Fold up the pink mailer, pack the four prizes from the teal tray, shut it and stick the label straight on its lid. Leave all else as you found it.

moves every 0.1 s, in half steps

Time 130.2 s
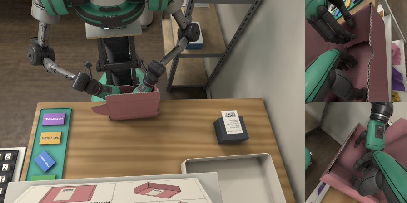C564 R462713353500600498599500511018t516545618i521578625m504578625r488579622l472581609e376690395 L491725356507599489579501562062t516490624i520412625m504414625r488414621l472412610e555690441

R498504492502500499500i500495500m500495500r500495500l500494500 L497502493502500499500i502507500
Rt499468507 Lt498502500
Rt500470504 L501504493i500506500
Rt499477502
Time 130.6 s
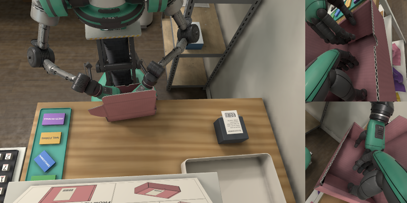C564 R463713352500600499599500511037t516522624i521573625m504574625r488575622l472577609e376690395 L491725354507599489579501561062t514492624i522416625m504414625r488414621l472412610e555691440

Rt499480501 Lt501500500
Rt499486500 Li499502500
Li499501500
Rt500493500
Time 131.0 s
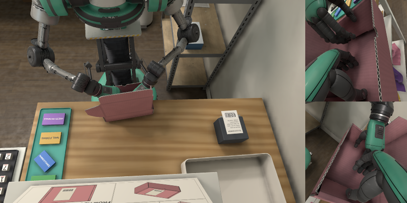C564 R463713352500600499599500511047t515512624i521573625m504574625r488575622l472576609e376690395 L491725355507599489579501561061t515492624i521417625m504414625r488414621l472412610e555691441

Rt500496500 Li499500500
Rt500498501
Rt500500501 Li499500500
Rt500501501 Li500499500
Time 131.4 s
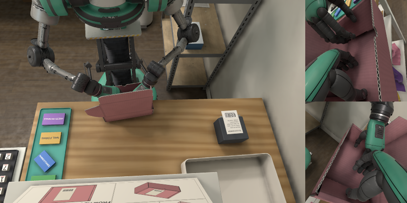C564 R462713352500600499599500511045t515514625i521573625m504574625r488575622l472576609e376690395 L491725355507599489579501561061t515492624i521417625m504414625r488414621l472412610e555691441

Rt500501500
Rt499501500
Rt499501499 Li500498500
Rt499501499
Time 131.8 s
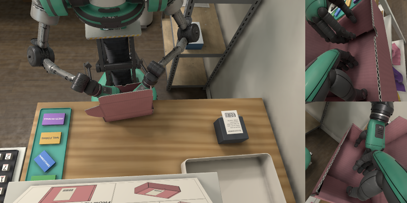C564 R462714352500600499599500511041t515518625i521573625m504574625r488575622l472576609e376690395 L491725355507599489579501561062t515492624i521416625m504414625r488414621l472412610e555691441

Rt499501499
Li500497500
hold
Rt500499501
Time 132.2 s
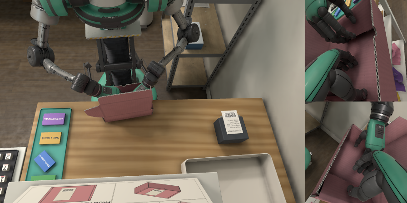C564 R462714352500600499599500511039t514520624i521573625m504574625r488575622l472576609e376690395 L491725355507599489579501561062t515492624i521414625m504414625r488414621l472412610e555691441

hold
hold
Rt501499500
Ri500501500 L500506500
Rt501498500 L500510500
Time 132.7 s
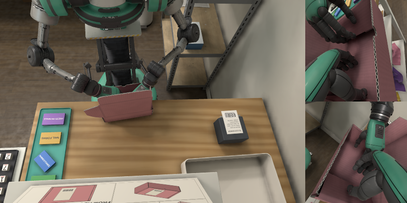C564 R462714352501600499599500511038t515520624i521574625m504574625r488575622l472576609e376690395 L491725355507599489579501561062t515491624i521414625m504414625r488414621l472412610e555691441

L503516501t499501500
L503520501
R497500499499500507500 L503524501
R495498498497498521500t501497500 Li500500501
